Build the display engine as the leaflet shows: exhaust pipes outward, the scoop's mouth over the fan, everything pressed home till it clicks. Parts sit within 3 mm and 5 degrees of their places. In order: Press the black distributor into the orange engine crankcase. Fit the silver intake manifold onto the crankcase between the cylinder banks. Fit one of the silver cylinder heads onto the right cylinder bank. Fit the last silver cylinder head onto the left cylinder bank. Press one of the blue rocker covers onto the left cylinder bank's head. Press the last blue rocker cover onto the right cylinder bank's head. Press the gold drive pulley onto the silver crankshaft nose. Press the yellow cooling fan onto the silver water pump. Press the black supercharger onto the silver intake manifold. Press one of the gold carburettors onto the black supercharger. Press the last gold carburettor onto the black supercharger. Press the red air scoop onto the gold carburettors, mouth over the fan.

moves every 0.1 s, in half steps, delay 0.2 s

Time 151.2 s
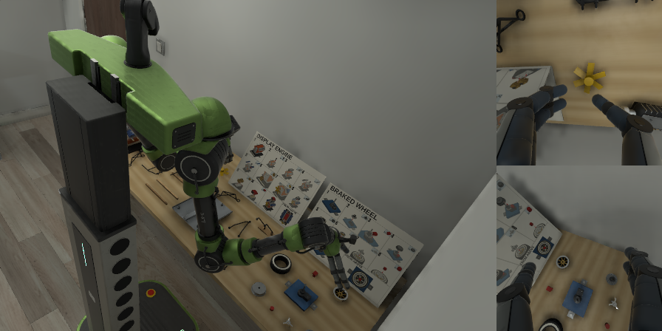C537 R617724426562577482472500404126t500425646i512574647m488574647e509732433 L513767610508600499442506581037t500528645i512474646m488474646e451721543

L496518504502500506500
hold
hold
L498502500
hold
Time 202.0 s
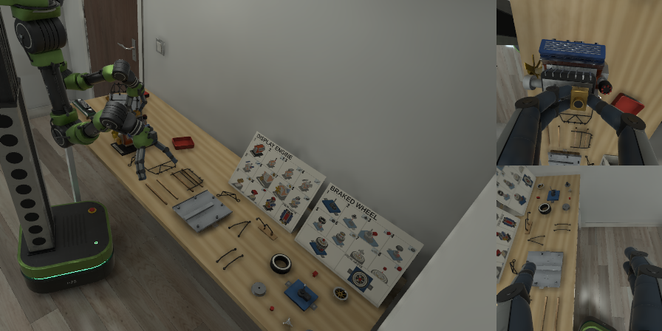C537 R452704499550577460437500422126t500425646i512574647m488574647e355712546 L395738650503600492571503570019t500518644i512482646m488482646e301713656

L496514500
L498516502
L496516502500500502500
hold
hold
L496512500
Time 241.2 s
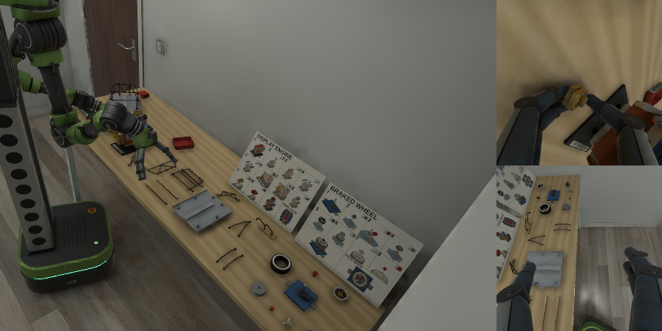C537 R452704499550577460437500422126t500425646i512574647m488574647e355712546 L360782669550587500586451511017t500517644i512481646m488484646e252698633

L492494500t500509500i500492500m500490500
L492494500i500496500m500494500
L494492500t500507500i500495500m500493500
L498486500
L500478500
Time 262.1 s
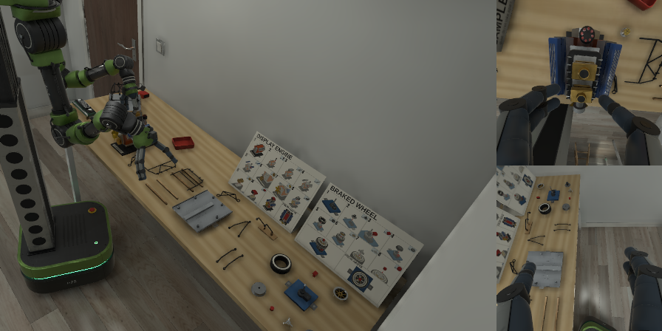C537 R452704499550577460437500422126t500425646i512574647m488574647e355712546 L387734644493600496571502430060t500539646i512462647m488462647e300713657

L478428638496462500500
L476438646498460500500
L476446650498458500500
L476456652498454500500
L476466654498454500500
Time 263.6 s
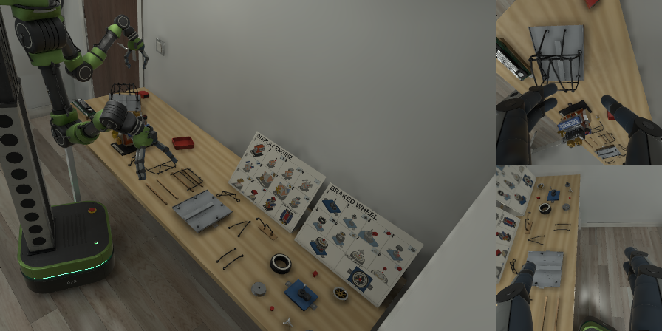C537 R452704499550577460437500422126t500425646i512574647m488574647e355712546 L374716740505599484598499522065t500542646i512460647m488460647e314708685

L482608612498454500500
L484616606500454500500
L484622600500456500500
L484624598500456500500
L484626594500458500500
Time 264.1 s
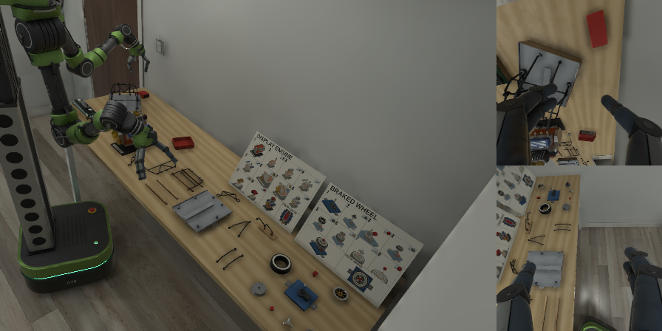C537 R452704499550577460437500422126t500425646i512574647m488574647e355712546 L370738766511598484584500554065t500542646i512460647m488460647e313706691

L484626588500462500500
L488608568500470498500
L492584544502478498500
L494554522
L496534508
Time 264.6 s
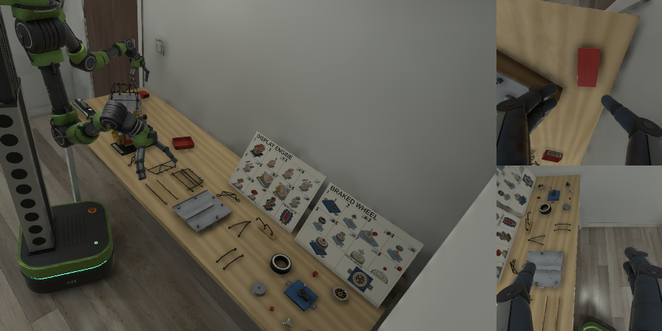C537 R452704499550577460437500422126t500425646i512574647m488574647e355712546 L368763785516598485566501575065t500542646i512460647m488460647e315701701

L498518502502498500500
L500510500
hold
hold
hold
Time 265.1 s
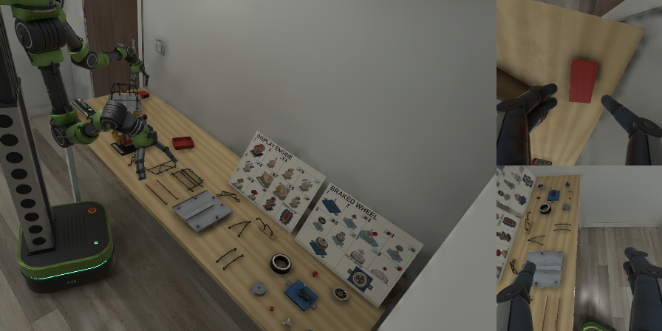C537 R452704499550577460437500422126t500425646i512574647m488574647e355712546 L367770787516598487563500578065t500542646i512460647m488460647e315700702

hold
hold
hold
L498498498
L498498496
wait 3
L502506500
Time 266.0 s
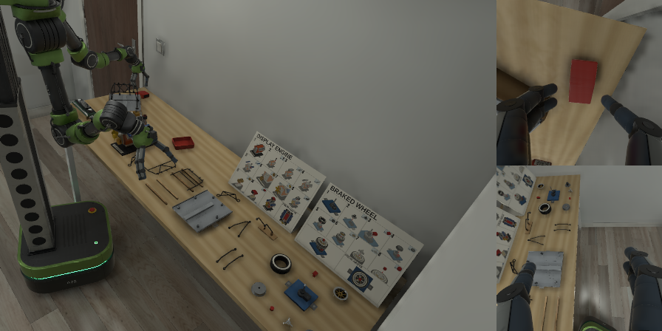C537 R452704499550577460437500422126t500425646i512574647m488574647e355712546 L367770787516598487563500578065t500542646i512460647m488460647e315700701

L504516500
L506528500500502500500
L504534500
L502538500
L502536500500502500500
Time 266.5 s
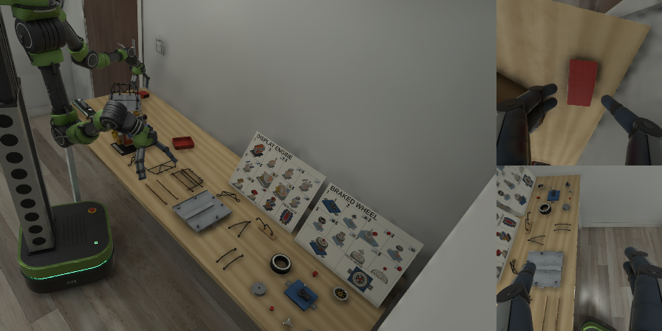C537 R452704499550577460437500422126t500425646i512574647m488574647e355712546 L368774787516598486563500577065t500542646i512460647m488460647e316699703

L500532498
L498526498
L498518498t500495500i500504500m500504500
L498512500502500500500t500498500i500502500m500502500
Lt500493499i500505499m500505499
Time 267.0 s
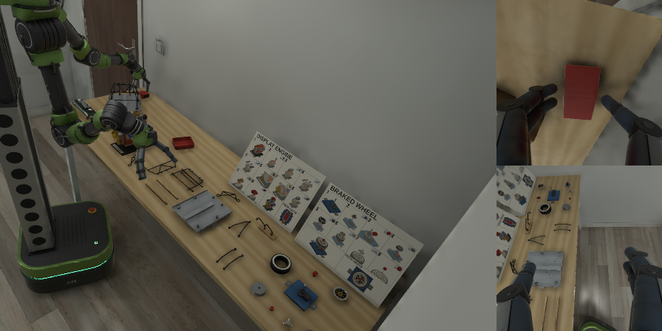C537 R452704499550577460437500422126t500425646i512574647m488574647e355712546 L369781787516598486564500577064t500541646i512460647m488460647e317697706

Lt500501500i500501500m500501500
Lt500501500i500499500
Lt500496500i500504500m500504500
Lt500495500i500505500m500505500
Lt500495500m500505500
Lt500495500i500505500m500505500
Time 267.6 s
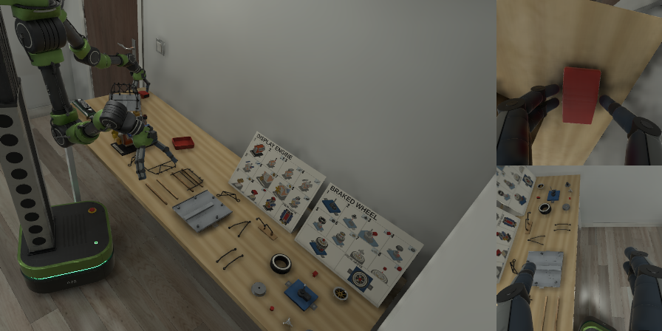C537 R452704499550577460437500422126t500425646i512574647m488574647e355712546 L369782787516598487564500577055t500536645i512464646m488464647e317697706

Lt500495500i500505500m500505500
Lt500499500i500501500m500501500
Lt500493498i500505499m500505499
Lt500487497i500510498m500510498
Lt500483495i500513497m500514497
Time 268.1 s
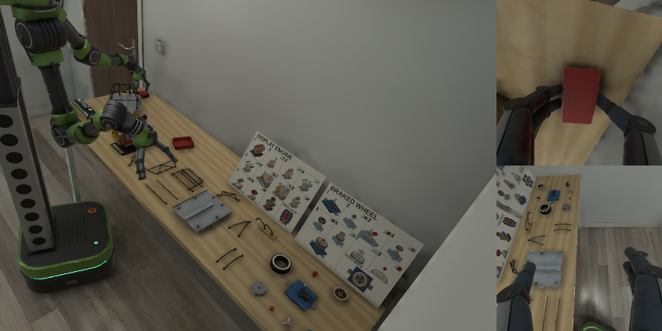C537 R452704499550577460437500422126t500425646i512574647m488574647e355712546 L368782787516598487564500577046t500532645i512469647m488469647e317697706

L498492498i500513497
L498486498t500483496i500514497m500515497
L498476498i500515497
L500466498t500484496
L500460498
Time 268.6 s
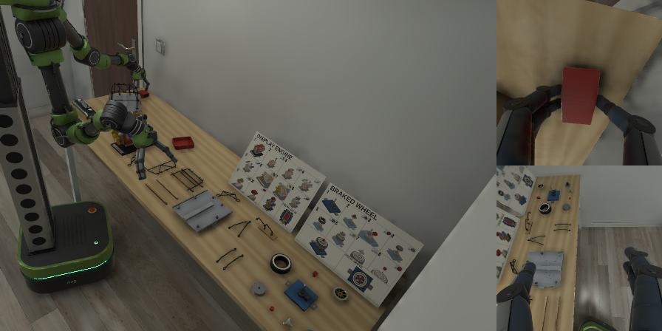C537 R452704499550577460437500422126t500425646i512574647m488574647e355712546 L368781787516598487564500577043t500530645i512470646m488470647e317698705

L500458498
L498464498
L498470500
L498482500
L498490498
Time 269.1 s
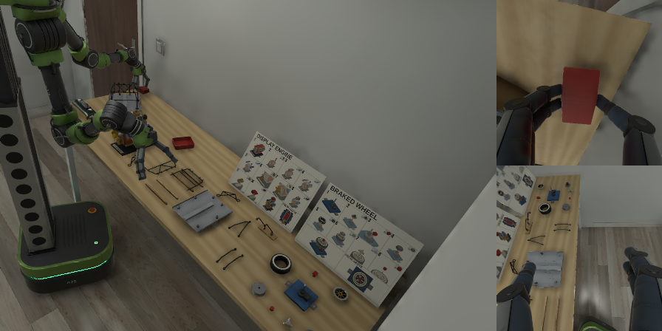C537 R452704499550577460437500422126t500425646i512574647m488574647e355712546 L369773787516598487564500577043t500530645i512470646m488470647e316699703

L498496498
hold
hold
L502480492500502500500t500491498i500507498m500507498
L508458482500506500500t500499500i500502500m500503500
L518430466500514500500t500492499i500507499m500508499
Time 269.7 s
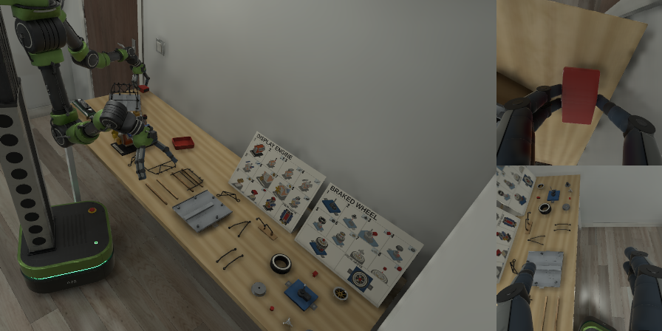C537 R452704499550577460437500422126t500425646i512574647m488574647e355712546 L369771787516598487564500577043t500530645i512470646m488470647e316700702

L526410452500522500500t500485496i500513497m500513497
L534392438500530500500t500481494i500515496m500515496
L540384428498534500500t500482495i500514497
L542378424498538500500
L544378420498542500500
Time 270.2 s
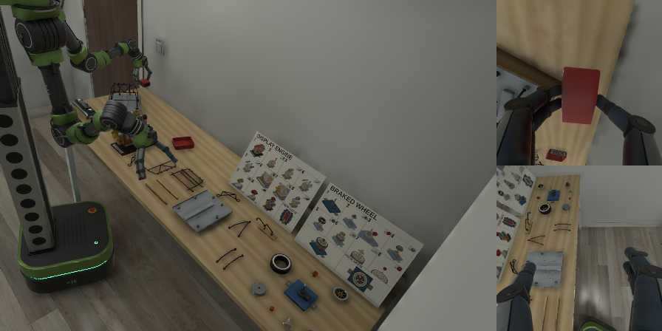C537 R452704499550577460437500422126t500425646i512574647m488574647e355712546 L375752776513598485576500565042t500530645i512470646m488470647e316703696

L544378418498544500500
L544380414498544500500
L544388404496544502500
L542398394496546502500
L540416380496546502500
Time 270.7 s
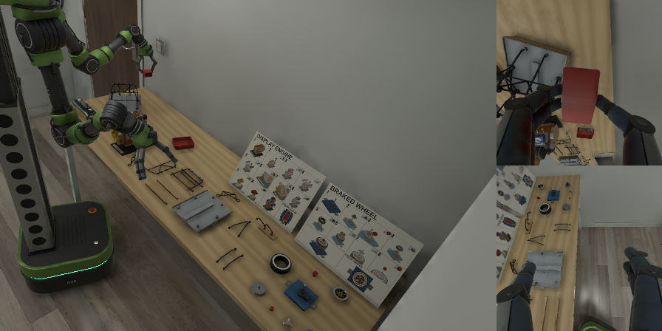C537 R452704499550577460437500422126t500425646i512574647m488574647e355712546 L384726758507598482592500538043t500530645i512470647m488470647e320703694

L536432370498548500500
L534454360498548500500
L530470354498548500500
L526484350496548500500
L522494348496548500500
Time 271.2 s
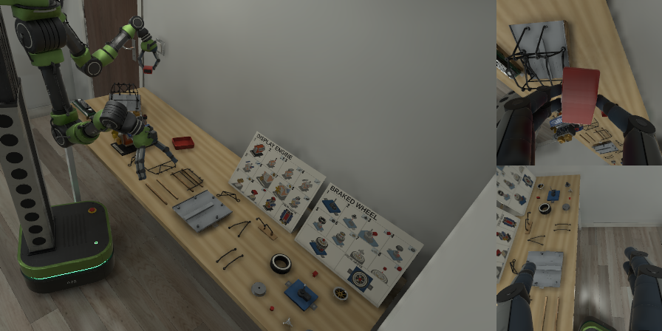C537 R452704499550577460437500422126t500425646i512574647m488574647e355712546 L392713730500598480600501504043t500530645i512470647m488470647e325704687

L516500348496546500500
L512506348498546500500
L506508348498546500500
L502512346498546500500
L494516348498544500500
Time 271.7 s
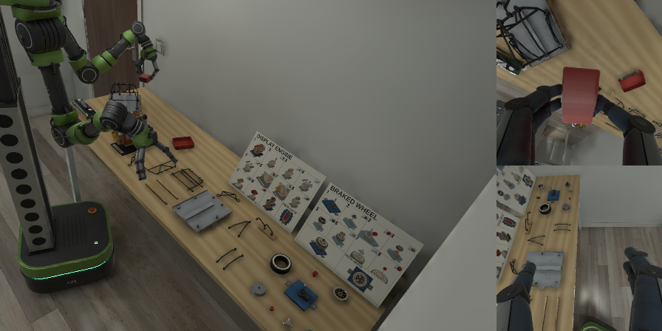C537 R452704499550577460437500422126t500425646i512574647m488574647e355712546 L396713697492598481595502469043t500530645i512470647m488470647e324708675

L490520348498542500500
L484526350496540502500
L480530352496538502500
L478538362496536500500
L480546378498530500500
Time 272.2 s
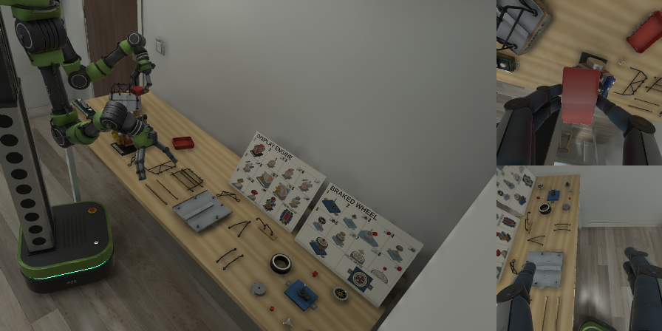C537 R452704499550577460437500422126t500425646i512574647m488574647e355712546 L394717664485598484581502441043t500530645i512470647m488470647e319711663

L484548414498522500500
L490544448498514500500
L496534478
L498526492
L498516498
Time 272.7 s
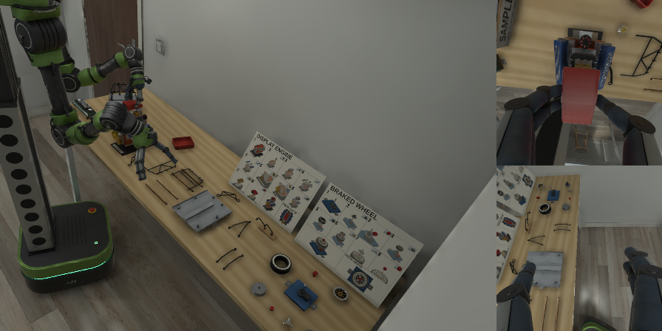C537 R452704499550577460437500422126t500425646i512574647m488574647e355712546 L391726647483597486571502429043t500530645i512470647m488470647e313712659

hold
L498502500
hold
L498500502
hold
hold
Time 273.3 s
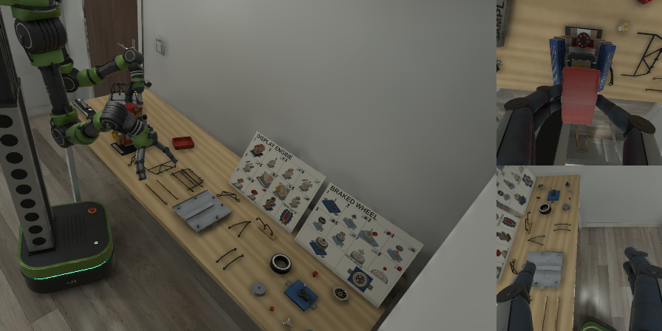C537 R452704499550577460437500422126t500425646i512574647m488574647e355712546 L392729646483597485570502429043t500530645i512470647m488470647e311712659

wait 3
L496500502
hold
hold
L496498502
hold
hold
L496500500500502500500
L496502498
L496504498
L496504500
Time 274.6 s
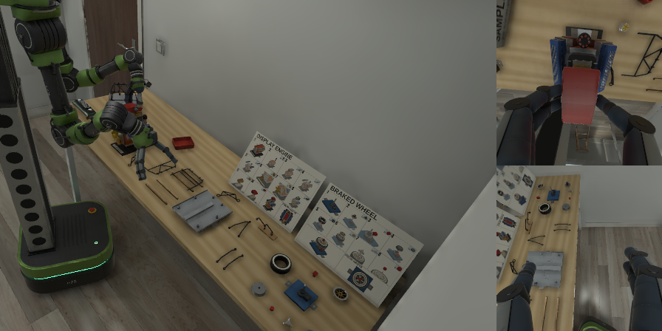C537 R452704499550577460437500422126t500425646i512574647m488574647e355712546 L391730646483597486570502428043t500530645i512470647m488470647e311712658

L496504500
L498504502
L498506502
L498506502
L498506500
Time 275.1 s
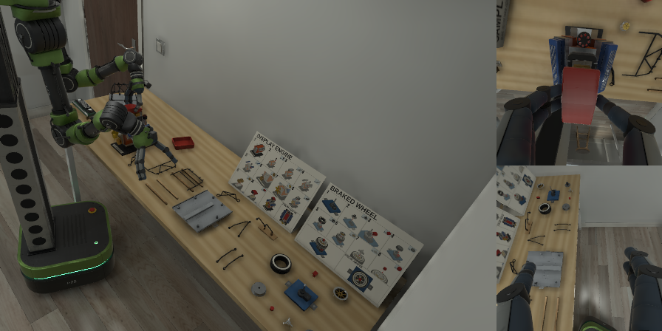C537 R452704499550577460437500422126t500425646i512574647m488574647e355712546 L391731646483597486570502428043t500530645i512470647m488470647e310712658

L496506500
L496506500
L496506500
L498506502
hold
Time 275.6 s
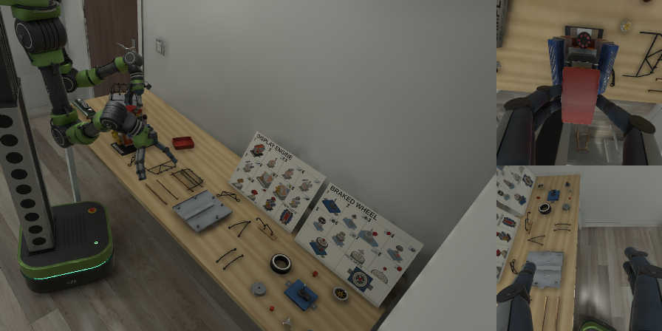C537 R452704499550577460437500422126t500425646i512574647m488574647e355712546 L391732646483597486570502428043t500530645i512470647m488470647e310712658

L498502502
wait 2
L498506502t500476492i500521494m500521494
L498512502t500473490i500522493m500523493
L498518502i500523493
L498522502
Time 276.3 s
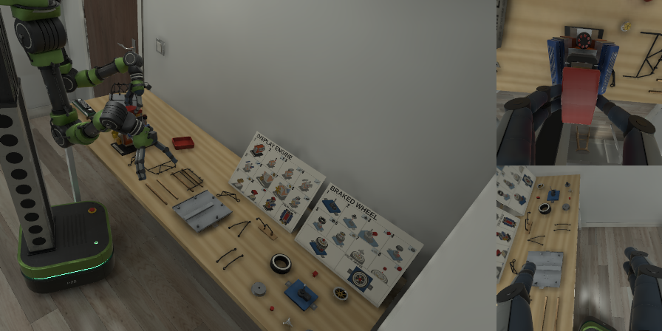C537 R452704499550577460437500422126t500425646i512574647m488574647e355712546 L391733646483597486570502428042t500529644i512470646m488470647e310712658

L498524502
L498524502
hold
L498524504
hold
hold
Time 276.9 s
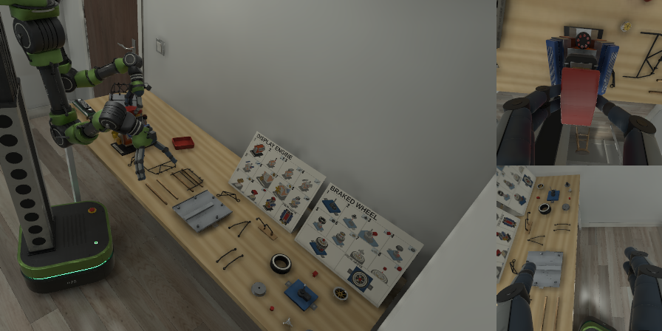C537 R452704498550577460437501422126t500425646i512574647m488574647e355712546 L391734646483598486570502428042t500528644i512470646m488470646e310712658

L496510504
L496498504
L498494504
L498490502
hold
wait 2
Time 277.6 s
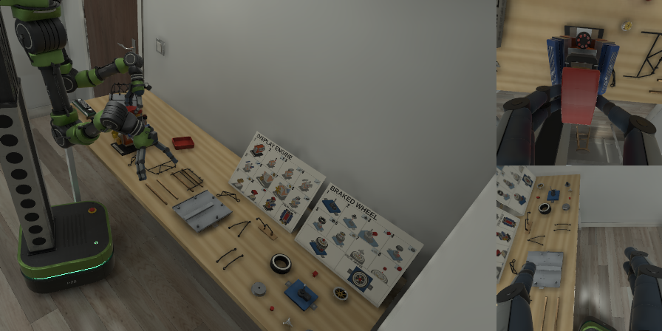C537 R453704499550577460437500422126t500425646i512574647m488574647e355712546 L391733646482597486570502428042t500529644i512470646m488470646e310713658

L498492502
hold
Lt500475492i500520495m500521494
L498494502t500480494i500517496m500517495
L498498502t500486496i500512497m500512497
Lt500495499i500504499m500504499
Lt500501500i500499500m500499500
Lt500502500i500498500m500498500
Lt500503500i500497500m500497500
Lt500503500i500496500m500496500
Lt500506500i500494500m500494500
Lt500505501
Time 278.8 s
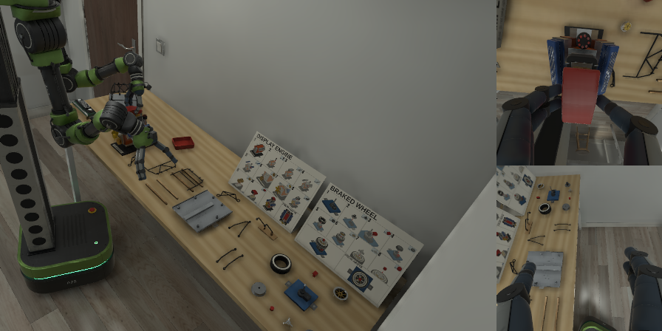C537 R452704499550577460437500422126t500425646i512574647m488574647e355712546 L391733646483597486570502428049t500533644i512467647m488467647e310712658

Lt500504501i500497500
hold
hold
L496492502
L496484502
L494468500
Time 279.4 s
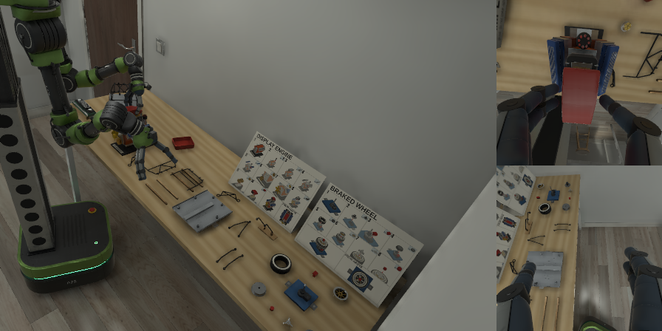C537 R452704499550577460437500422126t500425646i512574647m488574647e355712546 L391733646483597486570502428059t500539645i512462646m488462647e310713658

L488452496t500504500i500496500m500496500
L468424488t500508500i500492500m500492500
L446398478m500493500
L420386468496498496500
L406390464494496492500
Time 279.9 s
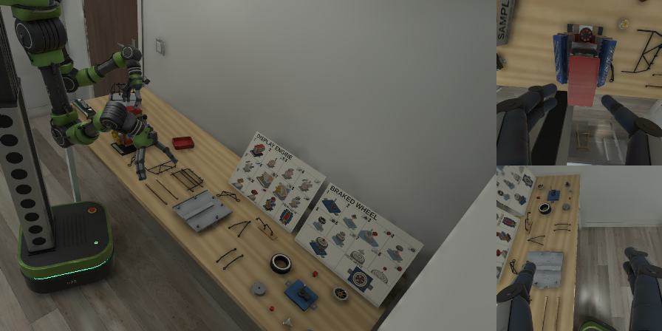C537 R452704499550577460437500422126t500425646i512574647m488574647e355712546 L388723645483597486570502428069t500544646i512458647m488458647e311712658

L408424466
L426464472
L470506488500502504500
L510530504504504508500
L526532512504504508500
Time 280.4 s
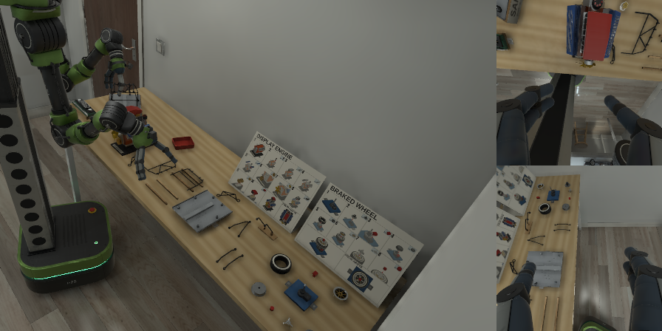C537 R452704499550577460437500422126t500425646i512574647m488574647e355712546 L371706638487598483571497430075t500546645i512455646m488455647e305713657

L522522510504502506500
L508510506
hold
L494500500500500500500
L496500500
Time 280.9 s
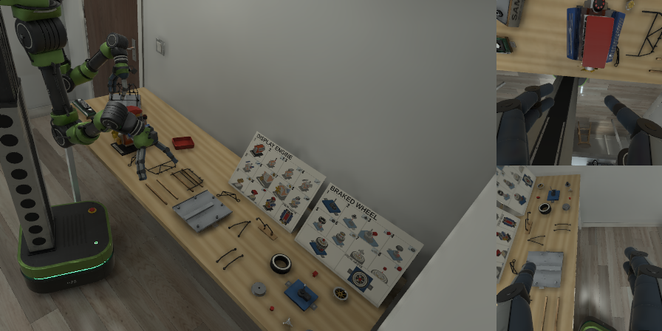C537 R453704499550577460437500422126t500425646i512574647m488574647e355712546 L375711639482597486570502428075t500546645i512455646m488455647e307713657

hold
hold
hold
hold
hold
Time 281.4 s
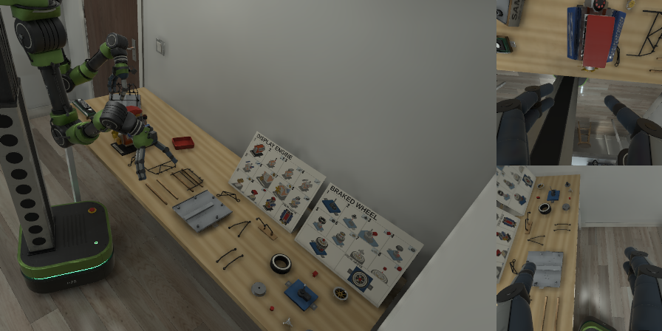C537 R452704499550577460437500422126t500425646i512574647m488574647e355712546 L375711639482597486570502428075t500546645i512455646m488455647e307713657

hold
hold
hold
hold
hold
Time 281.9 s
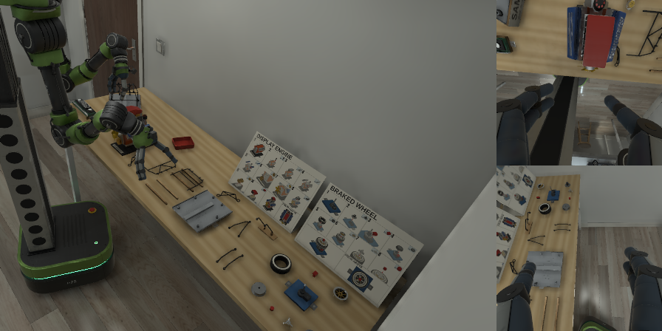C537 R452704499550577460437500422126t500425646i512574647m488574647e355712546 L375711639482597486570502428075t500546645i512455646m488455647e307713657

hold
hold
hold
hold
hold
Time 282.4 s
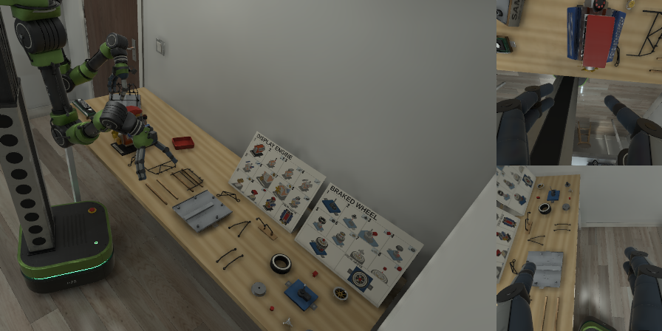C537 R452704499550577460437500422126t500425646i512574647m488574647e355712546 L375711639482597486570502428075t500546645i512455646m488455647e307713657

done
